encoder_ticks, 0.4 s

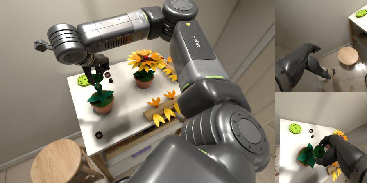R joints 111 44 -102 117 72 -108 126, 451 -238 1011, 0 0 -100, 53 -85 0, 48, tips 15 14 124, 24 78 125, 6 77 126, -10 41 64, -21 39 58. L joints 96 69 -65 125 81 -86 46, 416 260 1095, 0 -1 -100, -99 17 0, 96, tips 15 12 123, 21 -106 124, 4 -106 125, -13 -107 122, -28 -104 102. Torso joints 277. Base. Head -47 46. Camera 73 -58 1365, 44 -51 -74, -73 -69 4
3308,2546,893,3374,2868,817,3478,48,15,14,124,24,78,125,6,77,126,-10,41,64,-21,39,58,3145,2837,1309,3473,2966,1066,2567,96,15,12,123,21,-106,124,4,-106,125,-13,-107,122,-28,-104,102,277,0,0,2048,1516,2572

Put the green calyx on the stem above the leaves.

3330,2516,837,3349,2881,834,3474,46,15,15,124,24,78,125,6,75,125,-10,41,64,-21,39,58,3147,2837,1310,3472,2967,1064,2567,96,15,12,123,21,-106,124,4,-106,125,-13,-107,122,-28,-104,102,276,0,0,2048,1518,2572
